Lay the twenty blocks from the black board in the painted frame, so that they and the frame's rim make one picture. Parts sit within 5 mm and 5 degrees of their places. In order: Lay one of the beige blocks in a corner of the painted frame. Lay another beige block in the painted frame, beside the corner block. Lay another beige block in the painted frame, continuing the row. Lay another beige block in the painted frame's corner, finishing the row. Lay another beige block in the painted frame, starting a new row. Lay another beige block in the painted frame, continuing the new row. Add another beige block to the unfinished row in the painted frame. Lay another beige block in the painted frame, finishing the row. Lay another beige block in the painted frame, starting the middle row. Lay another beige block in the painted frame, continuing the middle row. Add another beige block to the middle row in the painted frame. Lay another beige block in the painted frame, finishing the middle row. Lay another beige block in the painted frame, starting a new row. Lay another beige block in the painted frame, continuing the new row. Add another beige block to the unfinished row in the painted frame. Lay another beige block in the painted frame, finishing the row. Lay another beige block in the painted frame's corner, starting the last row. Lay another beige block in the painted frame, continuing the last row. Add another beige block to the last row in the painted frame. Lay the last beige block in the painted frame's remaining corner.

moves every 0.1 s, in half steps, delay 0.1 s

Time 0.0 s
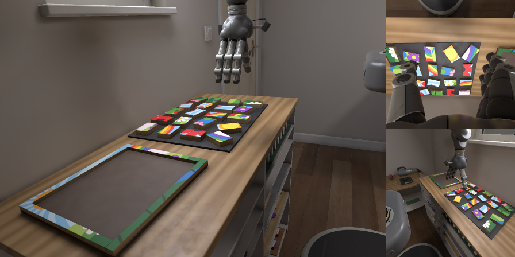C522 R534540478500600500448500415152t500408676i530590678m500590678r470590678e615416462

hold
B500500502
B500500507
B500500515
B500500523
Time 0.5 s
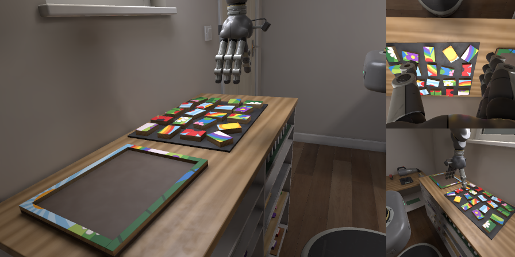C522 R533540476500600500449500414152t500408676i530590678m500590678r470590678e615416462

B500500530
R499500498 B500500536
B500500543
B500500549
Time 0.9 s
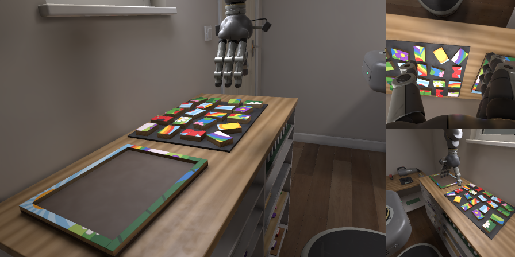C522 R530540463500600500458500409152t500408676i530590678m500590678r470590678e613416457

B500500555
R501500498 B500500560
B500500564
B500500569
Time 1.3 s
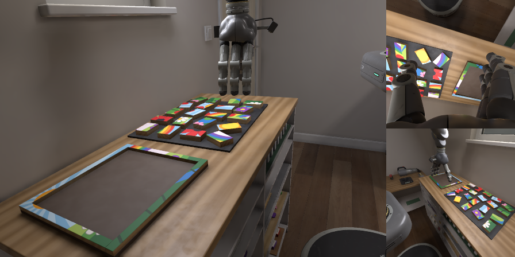C522 R528540442500600500472500404152t500408676i530590678m500590678r470590678e610416448

B500500573
B500500576
B500500578
B500500580
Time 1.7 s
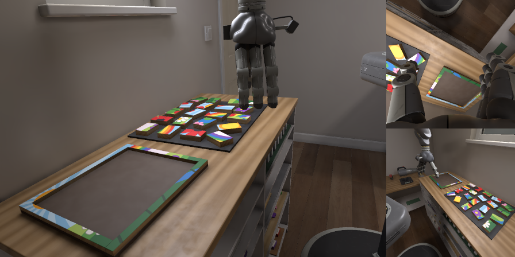C522 R532540408500600500497500400152t500408676i530590678m500590678r470590678e610416436

B500500581
B500500582
B500500582
B500500581
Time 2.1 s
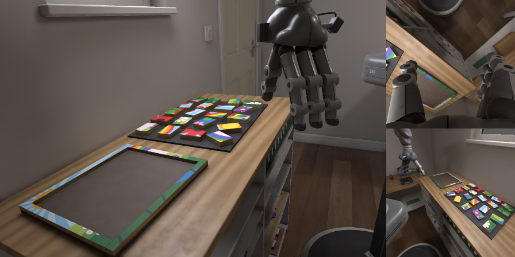C522 R544540376500600500522500402152t500408676i530590678m500590678r470590678e613416423

B500500580
B500500577
B500500575
B500500571
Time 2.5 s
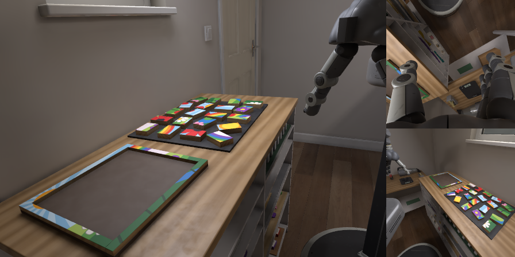C522 R564540348500600500545500411152t500408676i530590678m500590678r470590678e618416410

B500500567
B500500563
B500500558
B500500553
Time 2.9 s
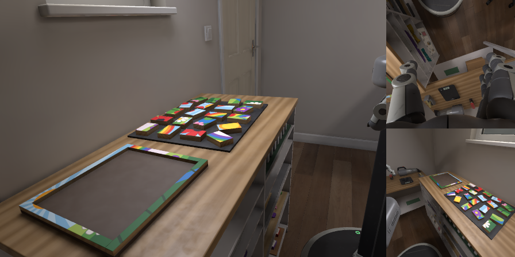C522 R582540331500600500561500420152t500408676i530590678m500590678r470590678e626416401

B500500547
B500500540
R498500501 B500500533
B500500526
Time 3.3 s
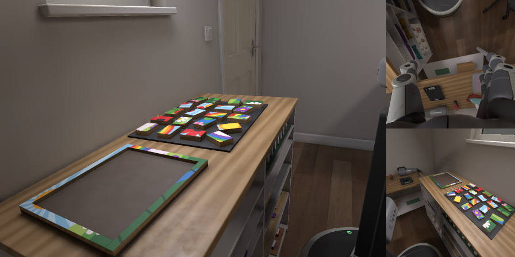C522 R601540320500600500573500431152t500408676i530590678m500590678r470590678e632416396

B500500520
R498498501 B500500513
hold
R497500499 B507500500
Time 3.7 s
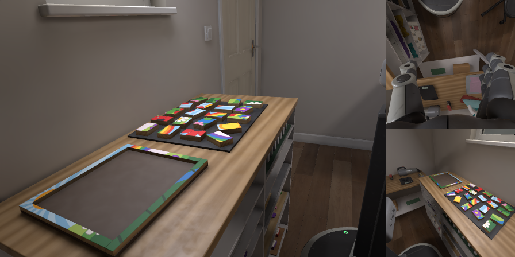C522 R607540316500600500576500435152t500408676i530590678m500590678r470590678e635416394

B520500499
B534500500
B545500500
B553500500
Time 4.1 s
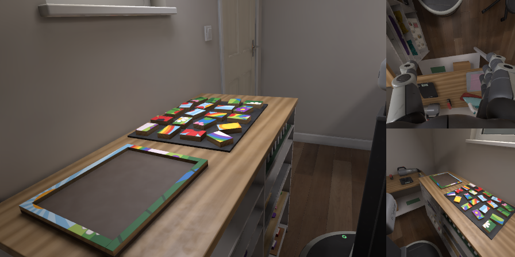C522 R600540308500600500576500435152t500408676i530590678m500590678r470590678e629416388

B557500500
B556500500
R500500500 B551500500
B543500500
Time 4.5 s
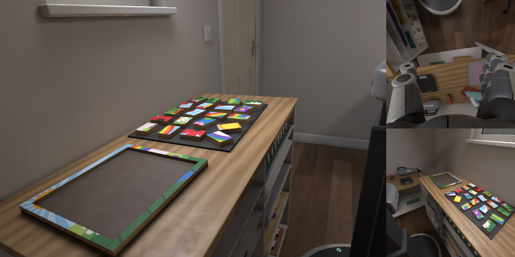C522 R583541289500600500576500435152t500408676i530590678m500590678r470590678e614416369

B531500500
B517500500
B505500498
B500500491
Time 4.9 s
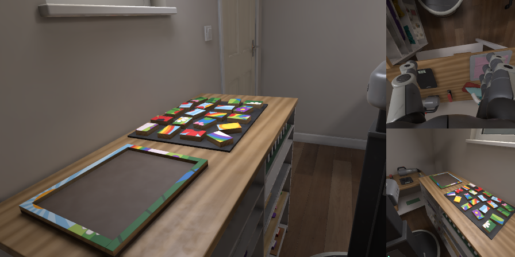C522 R576541280500600500576500435152t500408676i530590678m500590678r470590678e604416358

B501500481
B503500470
R494502499 B504500461
B505500452
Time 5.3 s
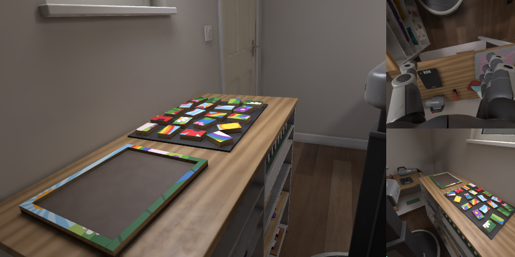C522 R567540284500600500572500430152t500408676i530590678m500590678r470590678e601416359

B506500445
R499500501 B507500438
B507499433
B507499428
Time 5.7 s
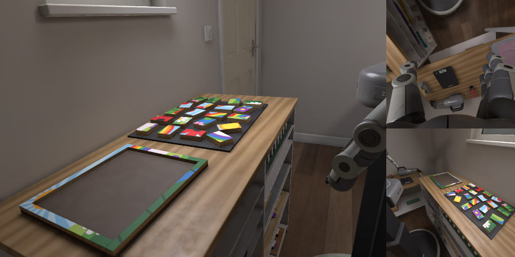C522 R545540296500600500558500419152t500408676i530590678m500590678r470590678e593416364

B508499425
B509499423
B509499422
R499500502 B508499422
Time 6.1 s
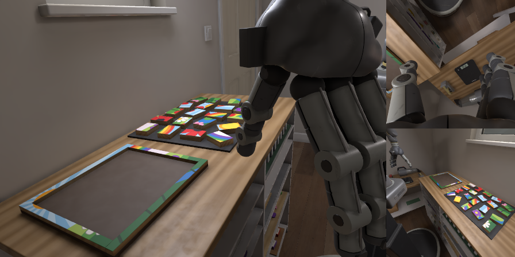C522 R519540318500600500537500407152t500408676i530590678m500590678r470590678e582416372

B508499424
B508499427
B507499431
B507499437
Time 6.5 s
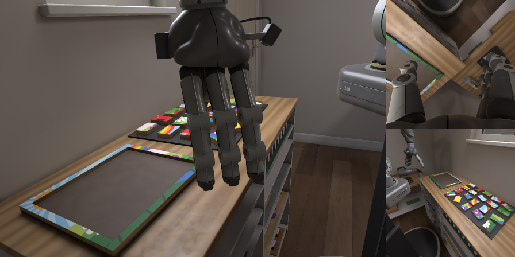C522 R500540345500600500515500401152t500408676i530590678m500590678r470590678e573416383

B506499443
B505499451
R500500498 B504500459
B504500468
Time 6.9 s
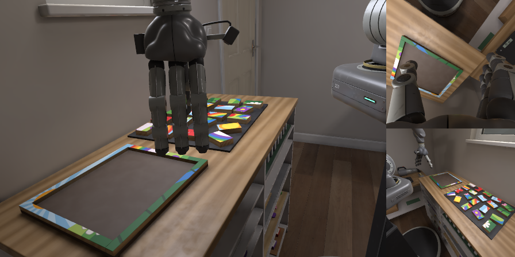C522 R490540367500600500498500400152t500408676i530590678m500590678r470590678e568416392

R502500498 B502500477
B501500487
R502498496
hold
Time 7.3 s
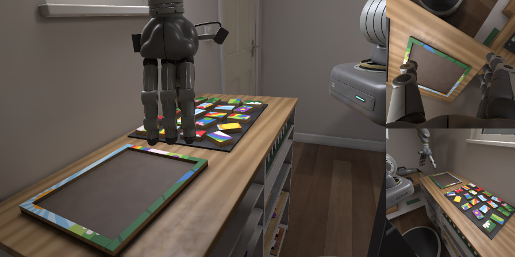C522 R488540374500600500492500400152t500408676i530590678m500590678r470590678e567416396

hold
hold
R504502508t500502500i500498500m500498500r500498500
R508506520t500511500i500489500m500489500r500489500
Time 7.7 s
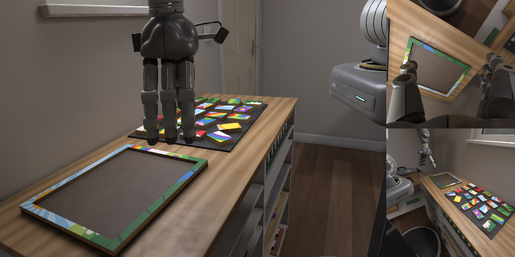C522 R488540374500600500492500400152t500408676i530590678m500590678r470590678e567416396

R517516550500498500500t500511500i500488500m500488500r500488500
R528526583498496498500t500510499i500490499m500490499r500490499
R536534609498494498500t500508499i500490499m500490499r500490499
R542540625498494498500t500507500i500489500m500489500r500489500
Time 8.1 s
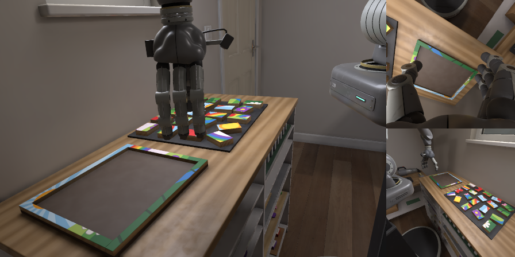C522 R492545387501600499494499400132t500420676i530576678m500576678r470576678e569415399

R545544631498494498500t500506500i500488500m500488500r500488500
R545544631500494498500t500507500i500488500m500488500r500488500
R545542631500494498500t500508499i500488500m500488500r500488500
R546542629500496498500t500508499i500488500m500488500r500488500
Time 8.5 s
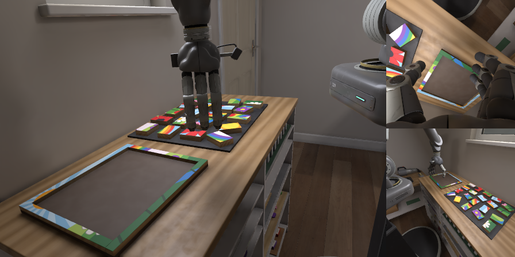C522 R502554416502600498499498400109t500428676i530561678m500561678r470561678e570415408

R545542631500496498500t500509499i500488500m500488500r500488500
R543542631500494498500t500510500i500488500m500488500r500488500
R543544629500494498500t500511500i500488500m500488500r500488500
R545546629502494496500t500511500i500495500m500495500r500495500
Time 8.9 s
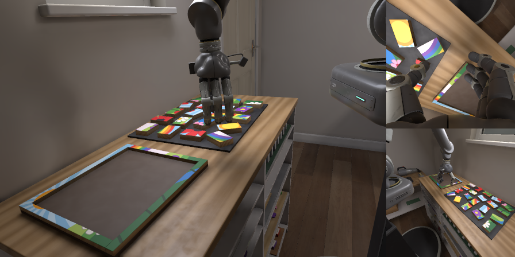C522 R512564445504600497504497400084t500439676i530547678m500547678r470547678e568418420

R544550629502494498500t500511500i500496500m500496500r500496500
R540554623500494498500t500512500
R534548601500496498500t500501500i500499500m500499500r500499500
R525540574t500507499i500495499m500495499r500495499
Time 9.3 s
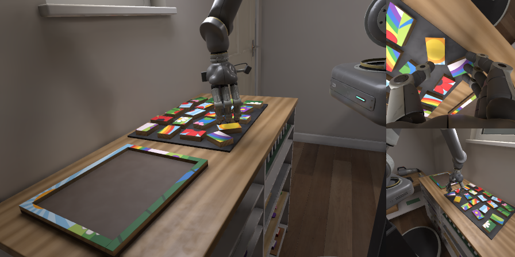C522 R522576473506600496508495400067t500451676i530541678m500541678r470541678e564426437

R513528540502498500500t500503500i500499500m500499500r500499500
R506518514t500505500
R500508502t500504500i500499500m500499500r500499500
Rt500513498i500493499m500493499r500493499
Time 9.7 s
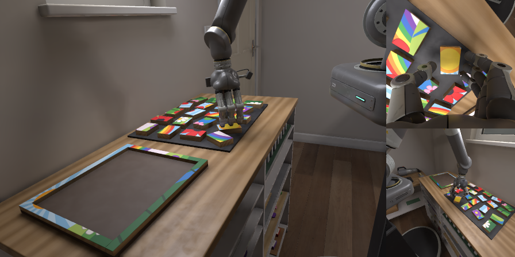C522 R525581481506600496509496401061t500455676i530540678m500540678r470540678e563431446

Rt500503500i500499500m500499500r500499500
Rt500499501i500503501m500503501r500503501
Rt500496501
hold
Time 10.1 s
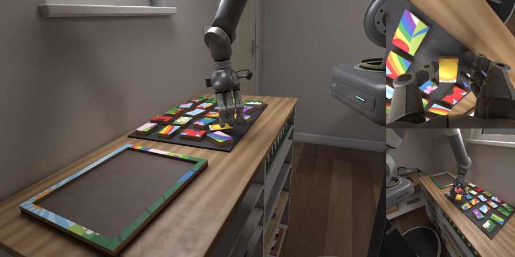C522 R524581481506600497509496401056t500459676i530539678m500539678r470539678e562431445

Rt500496500i500504500m500504500r500504500
R500498500t500492500i500508500m500508500r500508500
R500492500
R498480498
R492470496
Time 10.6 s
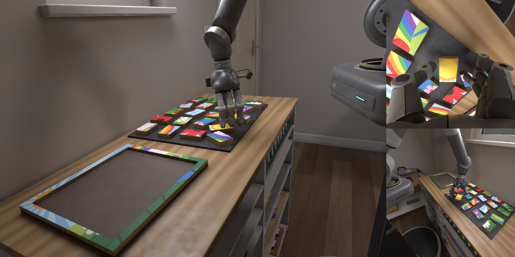C522 R524581481506600497509496401067t500454676i530545679m500545679r470545679e563431445

R474470486494500502500
R453478473488502504500e494502496
R433494463484502504500
R423508454482502504500
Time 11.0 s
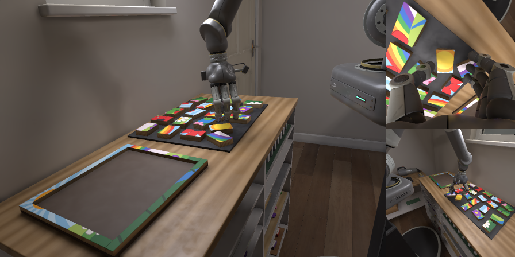C522 R519575478505600492509492401073t500451676i530548678m500548678r470548678e564429443

R437516463484502504500
R458518475488500504500
R480516488494500504500
R494514496
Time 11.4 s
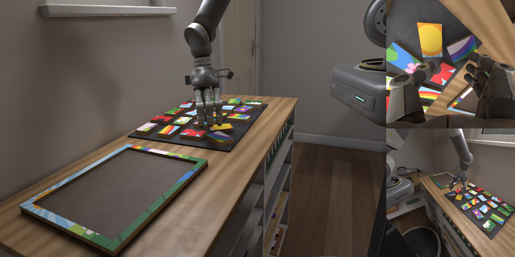C522 R506577470503598482508482402073t500451676i530548678m500548678r470548678e558435447

R500510498
hold
hold
hold
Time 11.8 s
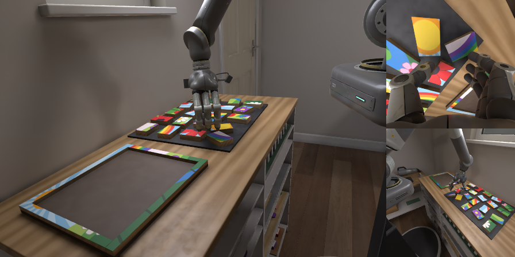C522 R504579469502598480508480402073t500451676i530548678m500548678r470548678e557436448

R502504502
R502508500
R502516500
R502522500
R502522500
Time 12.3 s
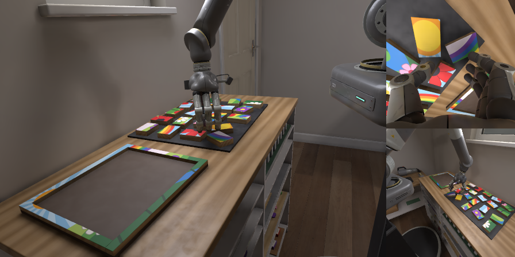C522 R504581469501598480508480402073t500451676i530548678m500548678r470548678e557437449

R502516500
R504506500
R508502500
R520500502
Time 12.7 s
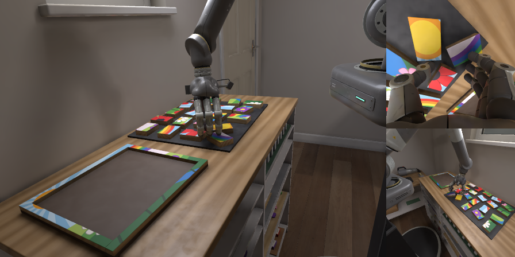C522 R505585469502598480508480402073t500451676i530548678m500548678r470548678e556439450

R530500503
R538498503
R540500503
R530500503
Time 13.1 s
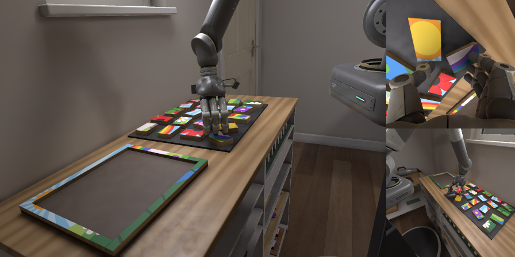C522 R511585469501598480508480402073t500451676i530548678m500548678r470548678e559437451

R518498502
hold
R502494498
R500482500
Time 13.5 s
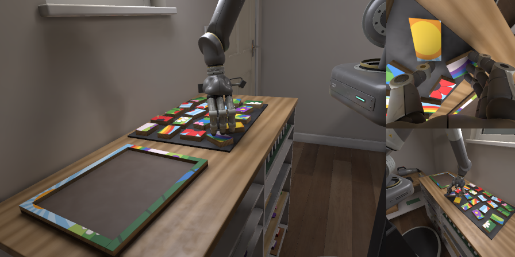C522 R516585470501598480508480402073t500451676i530548678m500548678r470548678e561436451

R500472500
R500474500
R500482500
hold
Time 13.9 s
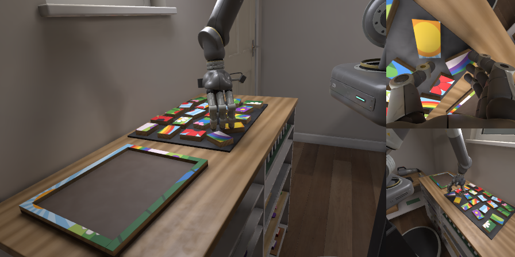C522 R516580470501598481508480402073t500451676i530548678m500548678r470548678e563433449

hold
hold
R504500504
R510502510504500498500
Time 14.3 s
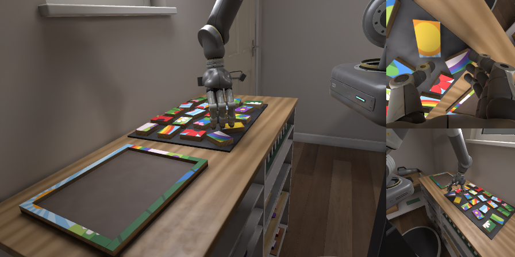C522 R516579470501598480508480402073t500451676i530548678m500548678r470548678e564433449

R523504526510500496500
R535506541516500496500
R541508545518500494500
R539508543518502494500
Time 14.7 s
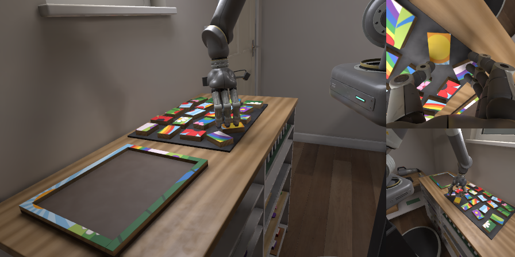C522 R522580477504599489508489401073t500451676i530548678m500548678r470548678e564432448

R525504528512500496500
R512502514506500498500
R506502506
hold
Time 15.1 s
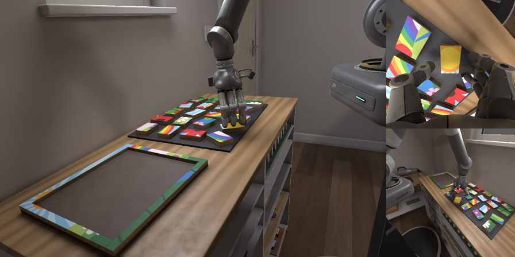C522 R527581482506600496507496400073t500451676i530548678m500548678r470548678e563431446

hold
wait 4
R494500500500498500500t500505500i500495500m500495500r500495500
R488500500
R486500498502496500500t500505500i500495500m500495500r500495500
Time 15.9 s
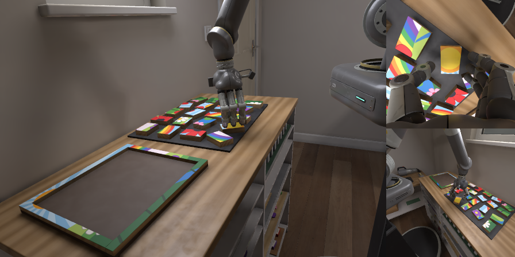C522 R526581482506600497508496400072t500451676i530547678m500547678r470547678e563431446

R488500498i500498500m500498500r500498500
R494502498t500512498i500493499m500493499r500493499
R498508500t500504499i500497499m500497499r500497499
R500514500t500511498i500493499m500493499r500493499
